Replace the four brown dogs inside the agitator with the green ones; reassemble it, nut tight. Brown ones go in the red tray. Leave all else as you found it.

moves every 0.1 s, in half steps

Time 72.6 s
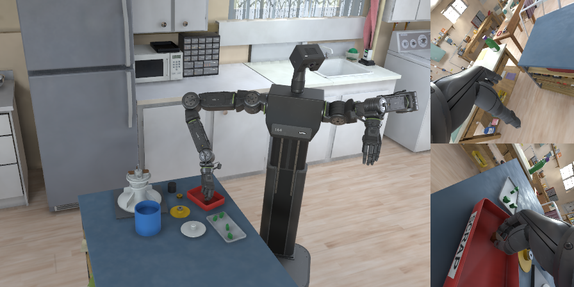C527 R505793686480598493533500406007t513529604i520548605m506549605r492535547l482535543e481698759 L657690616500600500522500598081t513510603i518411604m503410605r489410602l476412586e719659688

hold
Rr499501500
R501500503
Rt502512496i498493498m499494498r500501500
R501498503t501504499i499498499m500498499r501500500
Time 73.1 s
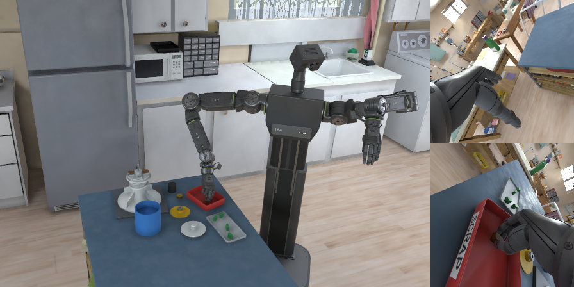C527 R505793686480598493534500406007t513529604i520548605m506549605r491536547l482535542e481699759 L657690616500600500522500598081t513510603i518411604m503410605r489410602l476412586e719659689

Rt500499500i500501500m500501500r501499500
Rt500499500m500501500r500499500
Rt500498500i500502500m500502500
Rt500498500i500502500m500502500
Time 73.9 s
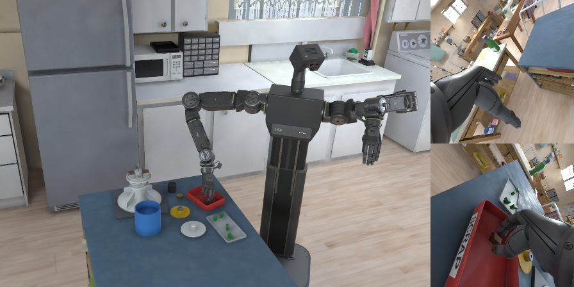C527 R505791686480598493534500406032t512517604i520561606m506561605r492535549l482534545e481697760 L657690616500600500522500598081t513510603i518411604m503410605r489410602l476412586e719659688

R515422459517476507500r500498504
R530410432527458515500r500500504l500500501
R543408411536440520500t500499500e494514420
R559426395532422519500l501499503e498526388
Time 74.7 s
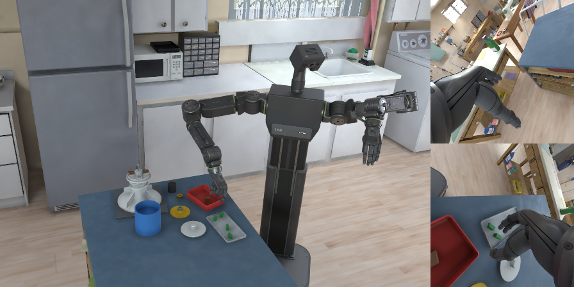C527 R516775660470595496580523445044t512511604i520567606m506568605r492534555l482532550e482702737 L657690616500600500522500598081t513510603i518411604m503410605r489410602l476412586e719659689

R555548381490404478500
R554558385490408474500
R550562388493412470500
R544556407494426473500
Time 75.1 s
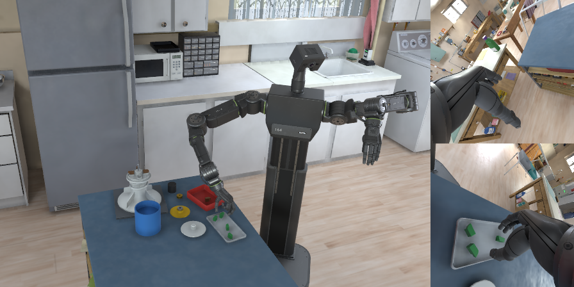C527 R524783641487598482599511490044t512511604i520567606m506568605r492534555l482532550e491713717 L657690616500600500522500598081t513510603i518411604m503410605r489410602l476412586e719659689

R535546429495442475500
R524528459497464484500
R512514481497480491500
hold
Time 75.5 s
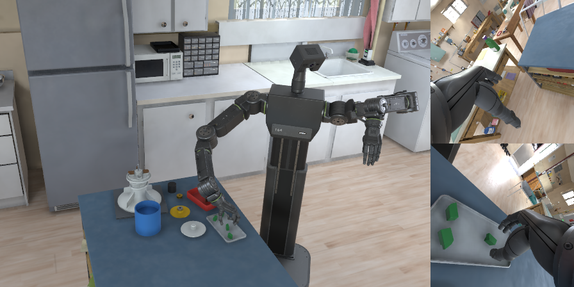C527 R530789632503598480599500515044t512511604i520567606m506568605r492534555l482532550e502720704 L657690616500600500522500598081t513510603i518411604m503410605r489410602l476412586e719659689

hold
R499500502
hold
hold
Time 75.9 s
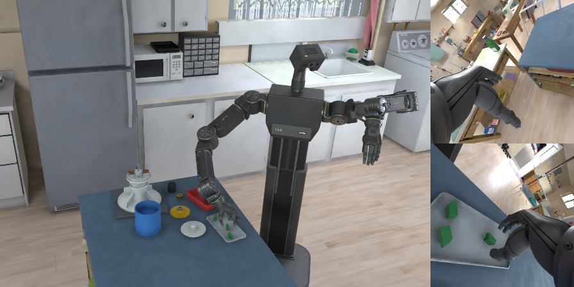C527 R530789632504598479599500516044t512511604i520567606m506568605r492534555l482532550e503720703 L657690616500600500522500598081t513510603i518411604m503410605r489410602l476412586e719659689

hold
R496510505t500505500i500495500m500496500
R491518508t500510500i500490500m500490500
R491524508t500512500i500488500m500488500
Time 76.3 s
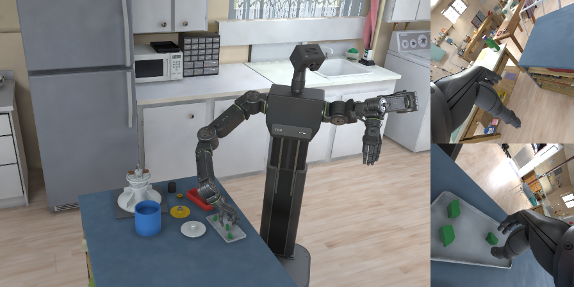C527 R529791632504598479599500516031t512517604i520561606m506561605r492534555l482532550e503721703 L657690616500600500522500598081t513510603i518411604m503410605r489410602l476412586e719659689

R494522506t500511500i500487500m500488500
Rt500510500i500493500m500489500
Rt500508500i499493500m500495500
R501502503t500503500m500495500
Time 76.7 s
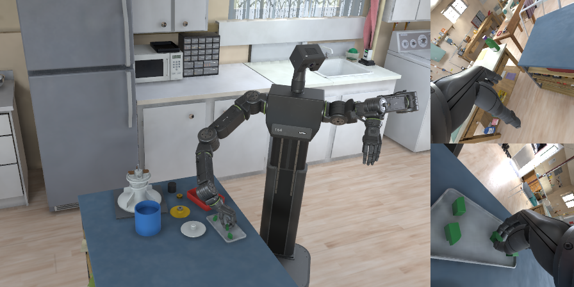C527 R529793633504598479599500516010t512528605i520551606m506550605r492534555l482532550e504722703 L657690616500600500522500598081t513510603i518411604m503410605r489410602l476412586e719659689

R499498504501502503500i500498500m500499500
R492482506501508503500t501506498i499496498m499496498
R480460510499518502500t502514495i499494497m499494497r500500498l500501498e465474524
R454424519499540502500t502518493i499492496m499492496l501500498e433452558
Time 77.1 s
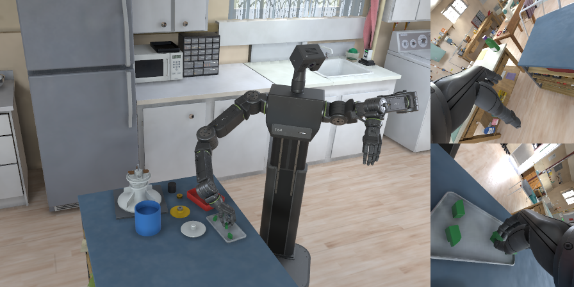C527 R527790633501598479599501511008t513529604i520549605m505549605r492534554l482533549e502721705 L657690616500600500522500598081t513510603i518411604m503410605r489410602l476412586e719659689

R429396532499562502500i499492497r500500497l501500498e411432587
R408370540499582502500i498491497m500492496l500500498
R397360547500592500500r500500498l500500498
R392354547500598500500r500500498l500500498
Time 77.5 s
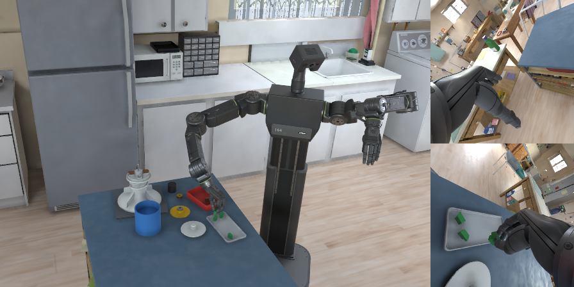C527 R513772638491598481596503471006t512530603i519550605m506548604r492534552l482533546e488710720 L657690616500600500522500598081t513510603i518411604m503410605r489410602l476412586e719659689

R389356546500602500500
R387362546500604500500t502514495i499490497r499500498l500501498
R384372547500606500500
R380388548500608500500r500500498
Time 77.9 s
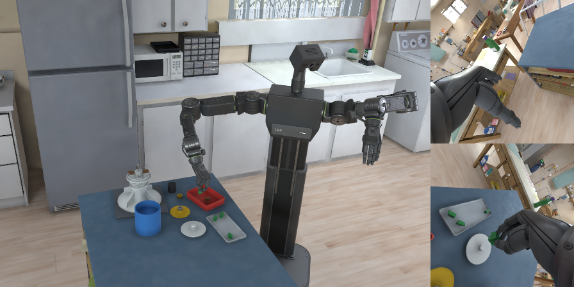C527 R495751645482598488567504426006t512530603i520549606m506548604r491533549l482534544e481698738 L657690616500600500522500598081t513510603i518411604m503410605r489410602l476412586e719659689

R377402549501608498500
R375420548501608498500
R375436548500608500500m499493497r500501499l500501499
R373456548500608500500
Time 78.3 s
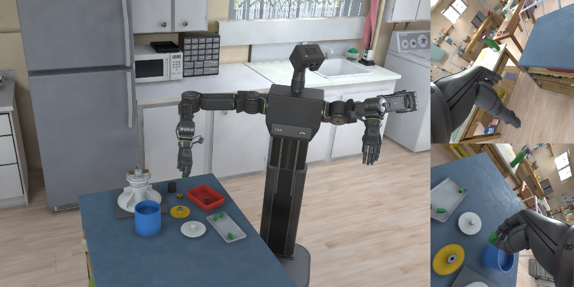C527 R476740653479598500517504402006t512530603i520549606m506548605r492534548l482534543e480693749 L657690616500600500522500598081t513510603i518411604m503410605r489410602l476412586e719659689

R372472547499608502500
R371492549497608501500
R369508548497610501500i498490496r499501499
R368524550497608503500
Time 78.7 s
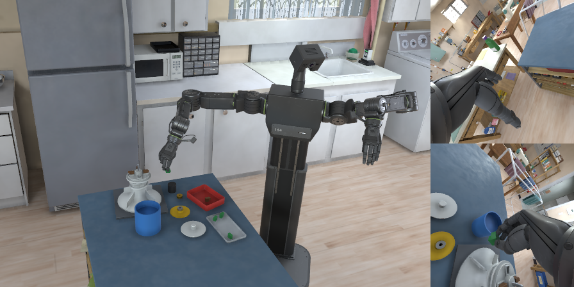C527 R457738660482598510462503408006t512530604i521549606m505548605r492535547l482535543e480692753 L657690616500600500522500598081t513510603i518411604m503410605r489410602l476412586e719659689

R368534550497608503500
R368542550499608504500e498508460
R370546551499608504500
R378544547499600504500
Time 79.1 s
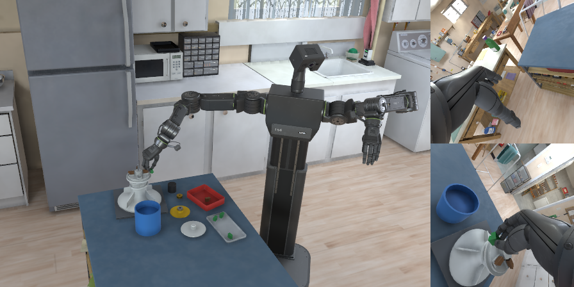C527 R437744668490598517418501442006t512530604i521549606m505548605r491535547l482535543e480693748 L657690616500600500522500598081t513510603i518411604m503410605r489410602l476412586e719659689

R394544544501588504500
R424544533501562504500
R458540520501538503500
R482530509
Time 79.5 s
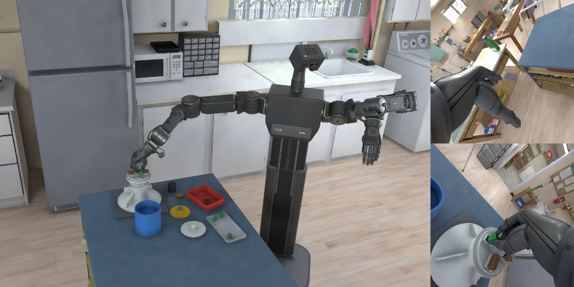C527 R425750672495598520404500472006t512530604i521549606m505548605r491535547l482535543e480695741 L657690616500600500522500598081t513510603i518411604m503410605r489410602l476412586e719659689

hold
hold
hold
hold
hold
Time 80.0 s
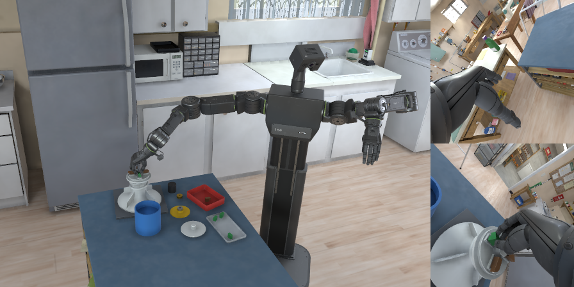C527 R425752672495598520404500473006t512530604i521549606m505548605r491535547l482535543e481696739 L657690616500600500522500598081t513510603i518411604m503410605r489410602l476412586e719659689

R506498502512500521500
R508498501521498538500
R509502499521498540500
R507508498
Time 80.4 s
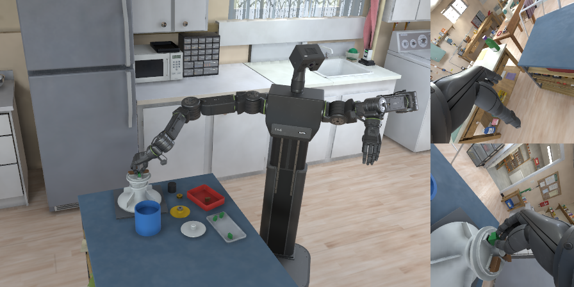C527 R425752673480594528405488472006t512530604i521549606m505548605r491535547l482535543e481697738 L657690616500600500522500598081t513510603i518411604m503410605r489410602l476412586e719659689

R504512499
R501514503
R501510503
hold
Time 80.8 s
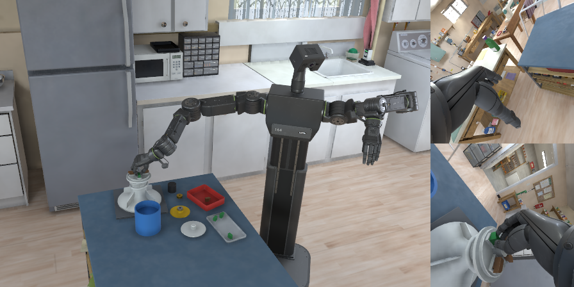C527 R425754672476593529405484472006t512530604i521549606m505548605r491535547l482535543e481698737 L657690616500600500522500598081t513510603i518411604m503410605r489410602l476412586e719659689

hold
hold
hold
R501498503
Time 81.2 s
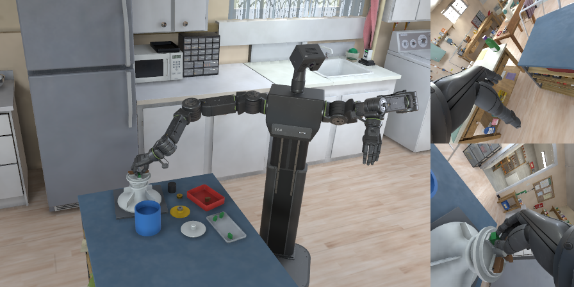C527 R425754672476592529405484472006t512530604i521549606m505548605r491535547l482535543e481698737 L657690616500600500522500598081t513510603i518411604m503410605r489410602l476412586e719659689

R501492503
R501486504
R501480503t503514495i497489496r500501500
R501482503
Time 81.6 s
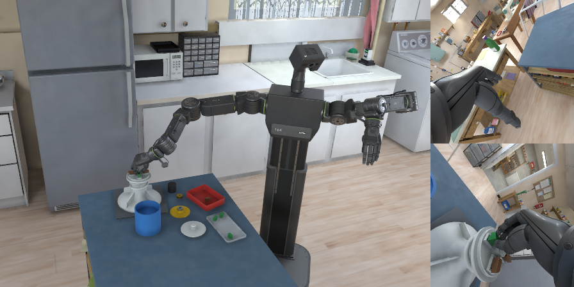C527 R425752672476593530405485472006t512530604i520549606m505548605r491536547l482535543e481698737 L657690616500600500522500598081t513510603i518411604m503410605r489410602l476412586e719659689

hold
hold
hold
hold
R504500501503500509500
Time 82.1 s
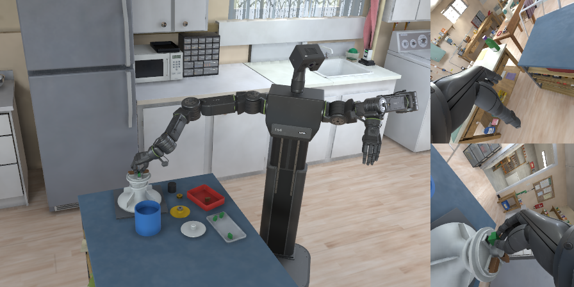C527 R425751672476593529405485472006t513530604i520549606m505548605r491536547l482535543e481697738 L657690616500600500522500598081t513510603i518411604m503410605r489410602l476412586e719659689

R506502502507502517500
R506506500507502517500
R506510502
R504514501
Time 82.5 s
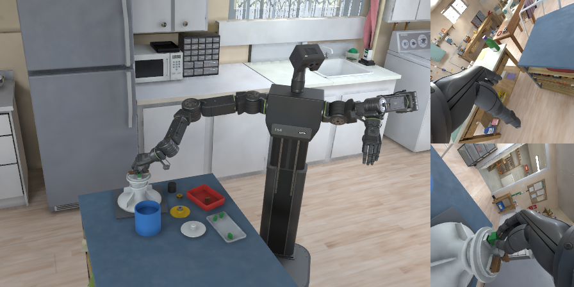C527 R425752672470590533406479472006t513530604i520549606m505548605r491536547l482535543e481698736 L657690616500600500522500598081t513510603i518411604m503410605r489410602l476412586e719659689

R501514503
R501510503
hold
hold
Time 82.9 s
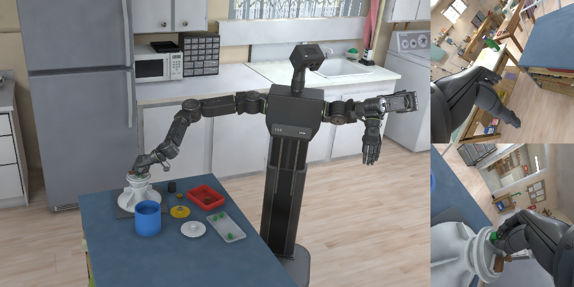C527 R425754672469589533407478472006t513530604i520549606m505548605r491536547l482535543e481699736 L657690616500600500522500598081t513510603i518411604m503410605r489410602l476412586e719659689

Rt501511496i499492496m500496498
R501498503t500504499i500497499m500498499
Rt500499500i500501500m500501500
Rt500499500i499501500m500501500
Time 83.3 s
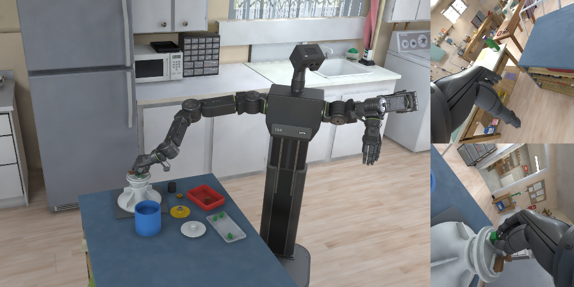C527 R425754672469589533407478472008t512529604i520550606m505548605r491536547l482535543e481699736 L657690616500600500522500598081t513510603i518411604m503410605r489410602l476412586e719659689

Rt500498500i499502500m500502500
R501496503t500498500i500502500m500503500
R501482503t500494500i500507500m500507500r500499501l500500501
R501466504499500497500t500488501i500511500m500512501r500499504l501498502
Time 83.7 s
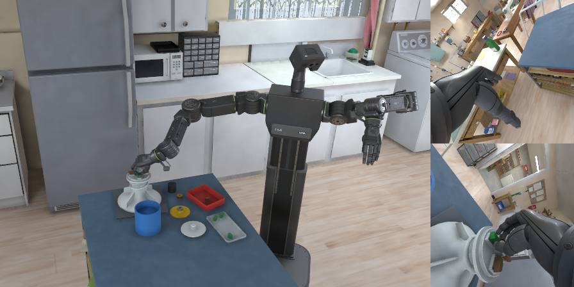C527 R425753672469589533406478472014t512526604i520553606m505551604r491536547l482535543e481699736 L657690616500600500522500598081t513510603i518411604m503410605r489410602l476412586e719659689

R495458523487498488500t500484501i500515500m500516501r500499503l500499504
R488460544474498475500t500489500r500499506l500499503
R479480571460498462500t500494500
R474500586451496455500r500499504l500500501
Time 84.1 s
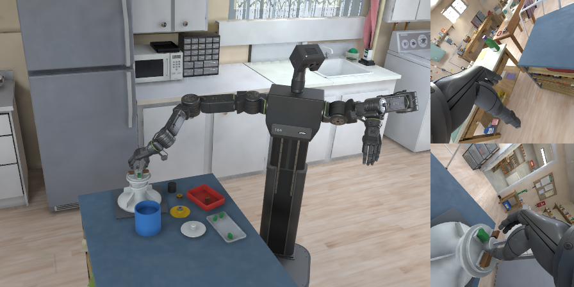C527 R424749678481596521404487473043t512512604i520568606m505567606r491534554l482533547e480696744 L657690616500600500522500598081t513510603i518411604m503410605r489410602l476412586e719659689

R476512583453496458500r500500502l500500501
R481514565461498464500
R489508541474500477500l500500501
Rl501500501
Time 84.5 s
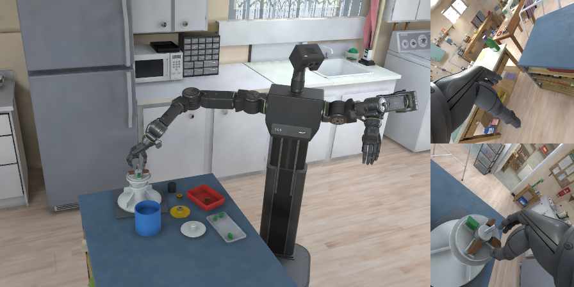C527 R421751687499600501404499473044t512511605i520568606m505567605r491534555l481533548e480692758 L657690617500600500522500598081t513510603i518411604m503410605r489410602l476412586e719659689

Rl501500501
Rl500500501
Rl500500501
Rl500500501
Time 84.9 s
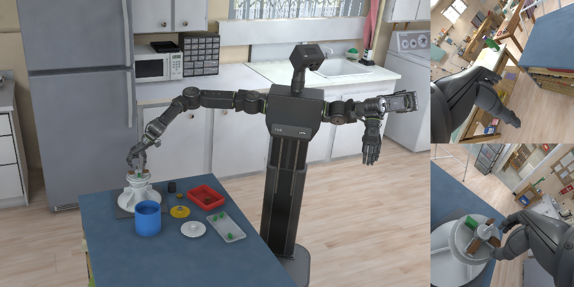C527 R421751688500600500403500474044t512511605i520568606m505567605r492534555l482533549e480692759 L657690616500600500522500598081t513510603i518411604m503410605r489410602l476412586e719659689

R501500503t500503500i500497500m500497500
R503508503500498500500t500509500i500492500m500491500
R503518503500496500500t500512500i500488500m500488500
R503522503t500512500i500487500m500487500
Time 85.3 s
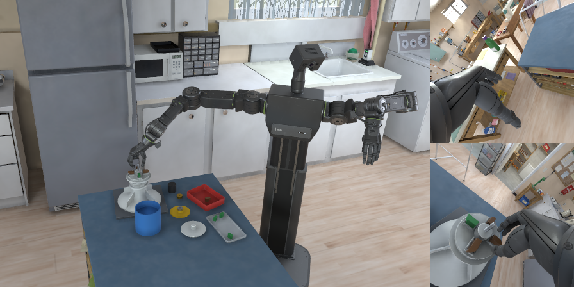C527 R421753688500600500404500473025t512520605i520559606m505558606r492534555l482533550e480692759 L657690616500600500522500598081t513510603i518411604m503410605r489410602l476412586e719659689

R503520503500496500500t500511500i500487500m500488500
R503514503t500505500i500493500m500494500
Rt500504499i500495499m500496499
R501502503t501503499i500496499
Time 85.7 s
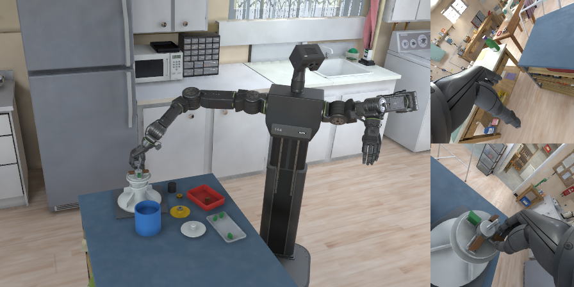C527 R421755688500600500404500471010t512527605i520550606m505550606r492534555l482533550e480692759 L657690616500600500522500598081t513510603i518411604m503410605r489410602l476412586e719659689

R501496503t501510497i499493498m500494498r500500498l501500499
R501478503t502516494i498491496m499492496l501500498
R510458503t502517494i498490496m499491496r500500497
R539438504500496500500t502517494i498490496m499491496l500500498
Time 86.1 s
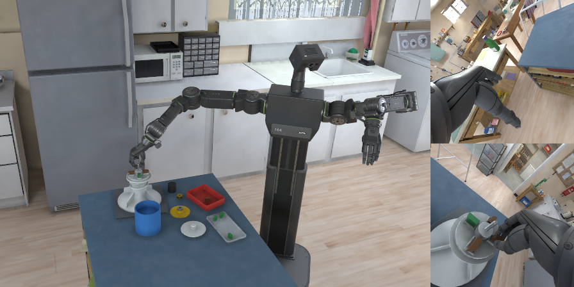C527 R421752688500600500404500471007t513529604i520549605m505549605r492534553l482533548e480692760 L657690616500600500522500598081t513510603i518411604m503410605r489410602l476412586e719659689

R575434507500492500500r500500498l500500498
R617466510500486500500r500500498e512482562
R645506513500484500500r500500498l500500498e513486563
R663546514500482500500e512490554
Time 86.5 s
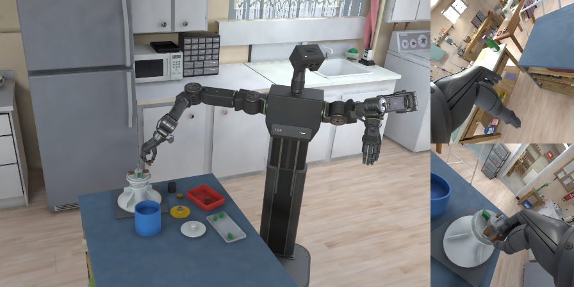C527 R438747689499600500406499465007t513528604i520548605m505548605r492534551l482533545e482689768 L657690616500600500522500598081t513510603i518411604m503410605r489410602l476412586e719659689

R670570514501482498500r500500498l500501498e509496537
R670584514501480498500
R670592514501480498500
R666598513499480497500t501518493r500501498l500501499
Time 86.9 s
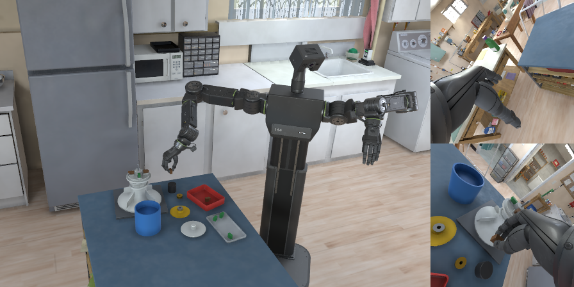C527 R459758691499600500409499458007t513528604i520548605m505548605r492534549l482534544e483688772 L657690616500600500522500598081t513510603i518411604m503410605r489410602l476412586e718659688

R663604514499482497500
R658610513499482497500
R651616513501482498500
R639618513501484498500
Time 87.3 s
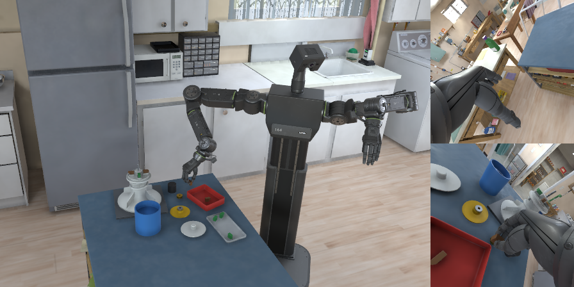C527 R486777692499600500414499448007t512529604i520548605m505548605r492535548l482535543e481692766 L657690616500600500522500598081t513510603i518411604m503410605r489410602l476412586e718659688

R622614512499486497500
R591598510499490497500
R558576508
R530548505
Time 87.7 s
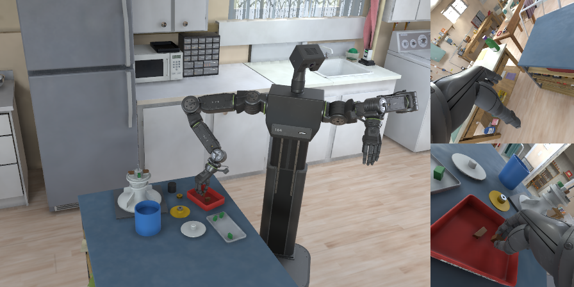C527 R499790693500600500417500444007t512529604i520548605m505548605r492535548l482535543e481701754 L657690616500600500522500598081t513510603i518411604m503410605r489410602l476412586e719659688

hold
hold
hold
hold
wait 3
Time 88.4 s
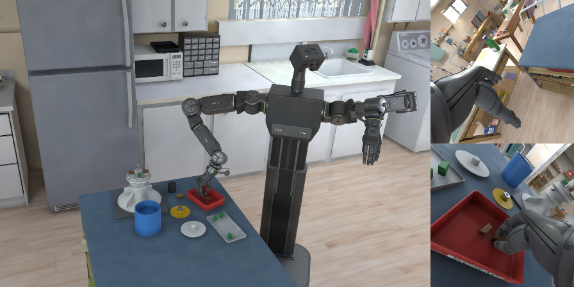C527 R500794694500600500417500444007t512529604i520548605m505548605r492535548l482535543e481703752 L657690616500600500522500598081t513510603i518411604m503410605r489410602l476412586e719659689

R500500500
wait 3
R499498502t501513495i499494498m500494497r500501499
R499496502t500505499i500498499m500498499r500501500
Rt500499500i500501500m500501500r500499500
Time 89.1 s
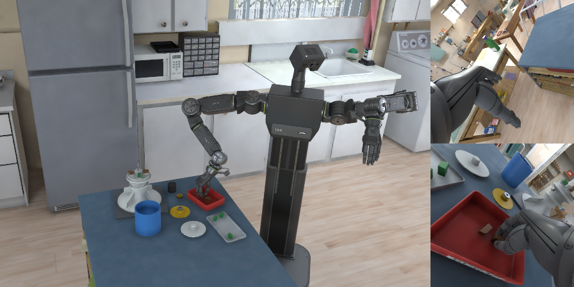C527 R500794693500600500417500444007t512528604i520548605m505548605r492535547l482535543e481703752 L657690616500600500522500598081t513510603i518411604m503410605r489410602l476412586e719659688

Rt500499500i500501500m500501500r500499500
Rt500499500i500502500m500502500
R501496503t500498500i500503500m500502500
R501480503t500495500i500506500m500506500r500500501l500499501
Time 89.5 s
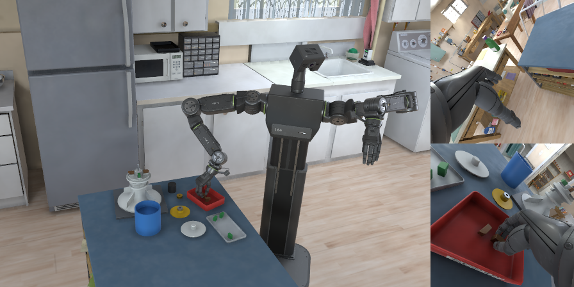C527 R500793693500600500417500444012t512526604i520551605m505551605r492534547l482535543e481703752 L657690616500600500522500598081t513510603i518411604m503410605r489410602l476412586e719659688

R503460497t501489500i500511500m500511500r500500503l500499503
R514440471500504500500t501486500i500515500m500516500r500500506
R525432441500508500500m500512500l501498503e500496462
R539446412500512500500t500494500l501499504e505516420
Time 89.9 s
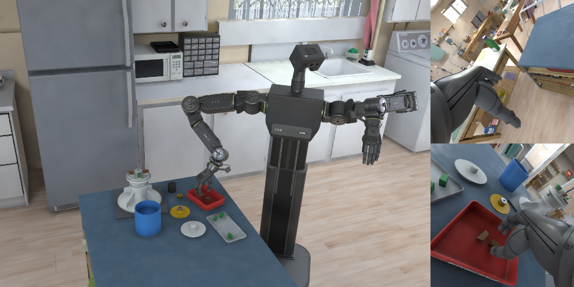C527 R501786690500600500416500445040t513513605i520565605m505566606r492534553l482534546e480701752 L657690616500600500522500598081t513510603i518411604m503410605r489410602l476412586e719659688

R549468394500516500500r500500502e509508375
R553488380500518500500i500501500r500500502e522492333
R557496363500520500500l500500501e543470300
R561500347499522502500l500500501e568466289
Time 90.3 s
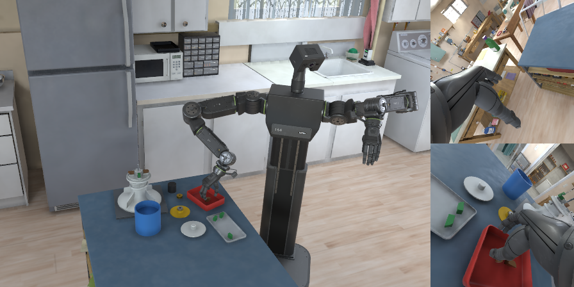C527 R509783673501600500412501452044t512511605i520567605m505568605r492534555l482533549e483702731 L657690616500600500522500598081t513510603i518411604m503410605r489410602l476412586e718659688

R565502336501524503500e591468294
R569506331499526502500e615476306
R574506328499526502500e631486326
R574508326497526501500e643502348
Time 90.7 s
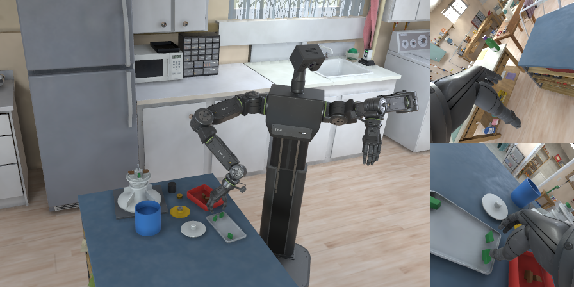C527 R519785648500600501407500465044t512511605i520567605m505568605r492534555l482533550e498698701 L657690616500600500522500598081t513510603i518411604m503410605r489410602l476412586e719659689

R574512333497526501500e653518370
R571516344498524499500e656532392
R559522376498518499500e636542424
R543522413498512499500e606544452
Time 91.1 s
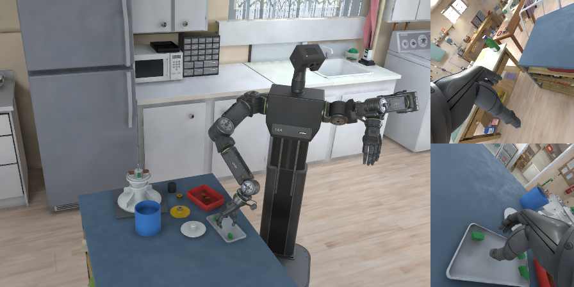C527 R529787623500600501403500477044t512511605i520567605m505568605r492534555l482533550e520701683 L657690616500600500522500598081t513510603i518411604m503410605r489410602l476412586e719659689

R523518453e565534475
R511512480
hold
R499502502498500499500
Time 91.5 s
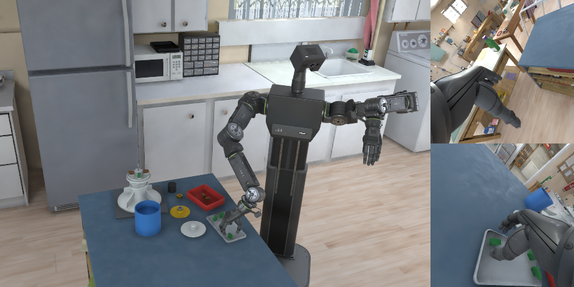C527 R532789617500600501402500480044t512511605i520567605m505568605r492534555l482533550e528704680 L657690616500600500522500598081t513510603i518411604m503410605r489410602l476412586e719659689

hold
hold
R497500501502494501500
R497500503508484502500
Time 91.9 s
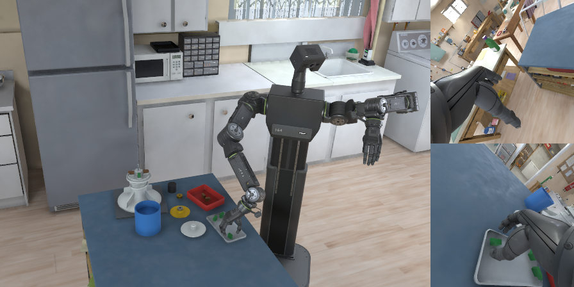C527 R532790617500600501402500479044t512511605i520567605m505568605r492534555l482533550e528704680 L658690616500600500522500598081t513510603i518411604m503410605r489410602l476412586e719659689

R499500504513468504500
R498498506519454506500
R500498506522444509500
R499498508524442512500
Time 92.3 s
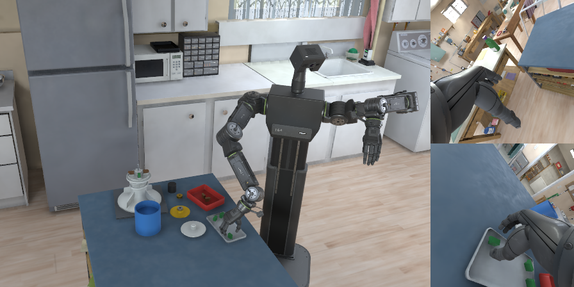C527 R532790617495599510410500457044t512511605i520567605m505568605r492534555l482533550e527703680 L657690616500600500522500598081t513510603i518411604m503410605r489410602l476412586e719659689

R500500506520450511500
R500498506516462509500
R499498504509476505500
R499498504
